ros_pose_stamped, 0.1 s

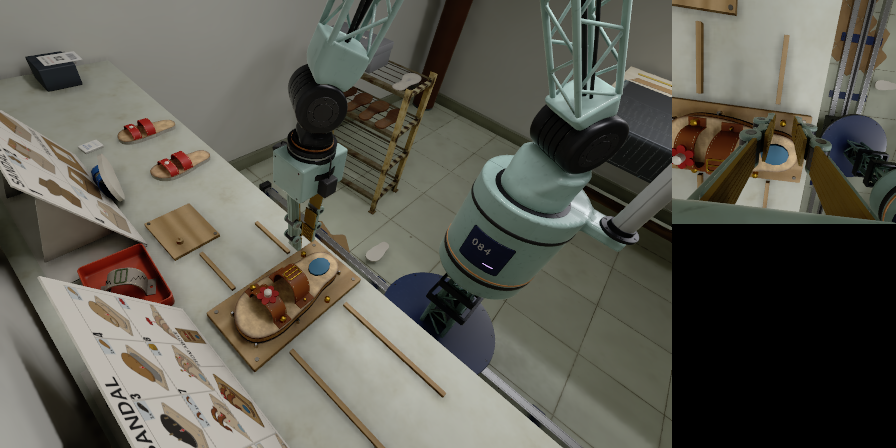R 552 -313 80, 0 1 -100, -100 -1 0, 30. Camera 944 53 693, -56 -40 -72, -69 71 15
pose: {position: {x: 0.5523, y: -0.3131, z: 0.0800}, orientation: {x: -0.710, y: 0.704, z: 0.003, w: 0.000}}
gripper: {position: 0.0303}

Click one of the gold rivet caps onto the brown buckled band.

pose: {position: {x: 0.5525, y: -0.3132, z: 0.0549}, orientation: {x: -0.710, y: 0.704, z: 0.000, w: 0.001}}
